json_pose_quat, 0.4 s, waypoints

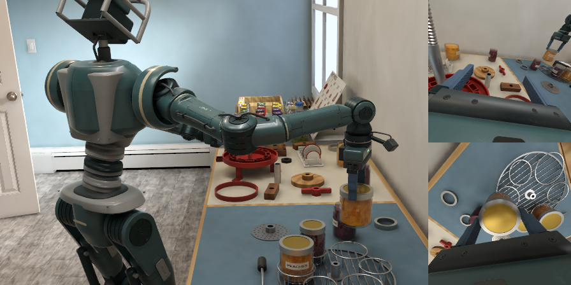R 206 -732 194, 1 1 -100, -98 -20 -1, 83. L 502 -142 170, 26 -96 -9, -97 -26 0, 108. Base. Camera -971 -1241 699, 74 61 -28, 63 -78 -5
{"right": {"position": [0.206, -0.732, 0.194], "rotation": [0.005, -0.774, 0.633, 0.000], "gripper": 0.083}, "left": {"position": [0.502, -0.142, 0.170], "rotation": [0.410, 0.586, -0.450, 0.534], "gripper": 0.108}, "base": [0.000, 0.000, 0.000]}

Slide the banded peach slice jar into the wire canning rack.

{"right": {"position": [0.175, -0.730, 0.151], "rotation": [0.006, -0.738, 0.674, -0.001], "gripper": 0.073}, "left": {"position": [0.502, -0.141, 0.170], "rotation": [0.410, 0.588, -0.446, 0.536]}}
